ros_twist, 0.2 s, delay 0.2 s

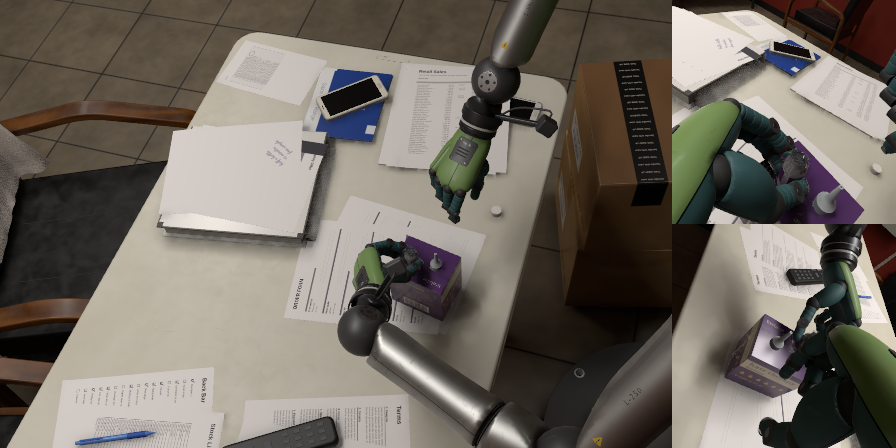R 465 80 906, 0 1 -100, 18 98 1, 26, tips 15 19 124, 15 75 125, 6 44 75, -10 40 66, -21 39 60. L 519 191 863, -34 -70 -63, -90 43 1, 14, tips 20 -30 124, 24 -58 125, 6 -58 124, -10 -43 56, -22 -42 51. Camera 171 766 1998, 36 -43 -83, -87 -47 -14

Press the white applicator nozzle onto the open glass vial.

right_twist: {linear: {x: 0.017, y: 0.126, z: 0.013}, angular: {x: -0.02, y: 0.00, z: 0.12}}
right_gripper: {position: 0.019}
right_thumb: {thumb_x: 0.000, thumb_y: 0.016, thumb_z: 0.001}
right_index: {index_x: 0.000, index_y: -0.013, index_z: 0.000}
right_middle: {middle_x: 0.000, middle_y: 0.000, middle_z: 0.000}
right_ring: {ring_x: 0.000, ring_y: 0.000, ring_z: 0.000}
right_little: {little_x: 0.000, little_y: 0.000, little_z: 0.000}
left_twist: {linear: {x: 0.000, y: 0.000, z: 0.000}, angular: {x: 0.00, y: 0.00, z: 0.00}}
left_gripper: {position: 0.000}
left_thumb: {thumb_x: 0.000, thumb_y: 0.000, thumb_z: 0.000}
left_index: {index_x: 0.000, index_y: 0.000, index_z: 0.000}
left_middle: {middle_x: 0.000, middle_y: 0.000, middle_z: 0.000}
left_ring: {ring_x: 0.000, ring_y: 0.000, ring_z: 0.000}
left_little: {little_x: 0.000, little_y: 0.000, little_z: 0.000}
